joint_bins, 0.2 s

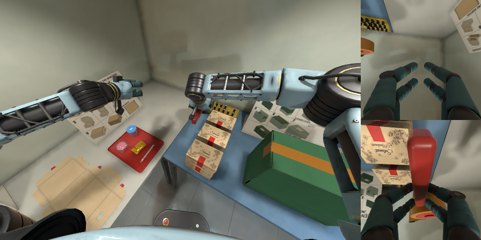R joints 107 14 -112 89 74 -76 10, 576 -51 264, 50 -19 -84, 37 93 1, 16, tips 19 -18 129, 19 14 128, -19 14 129, -19 -18 129. L joints 76 78 -74 130 36 -50 -29, 566 245 370, 89 -16 -42, 17 98 0, 12, tips 19 14 131, 19 -14 131, -19 -14 131, -19 14 131. Torso joints 772. Base. Head 6 49. Camera 133 9 669, 65 6 -75, 10 -100 0

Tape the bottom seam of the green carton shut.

111 110 128 97 139 133 120 2 128 128 128 128 128 128 128 128 128 128 128 128 129 128 128 128 129 127 127 27 128 128 128 128 128 128 128 128 128 128 128 128 127 128 128 128 128 128
